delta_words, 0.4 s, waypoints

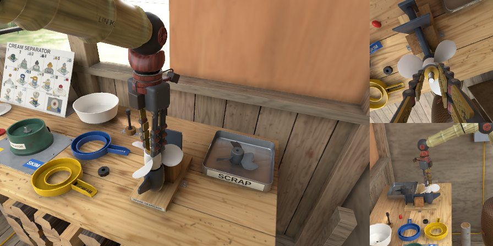R -78 381 472, -1 100 0, 78 0 -63, 30. Camera 579, 1 55 83, 100 -3 0

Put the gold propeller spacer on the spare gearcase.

R down 1 away 1 tipaway 0 open 15
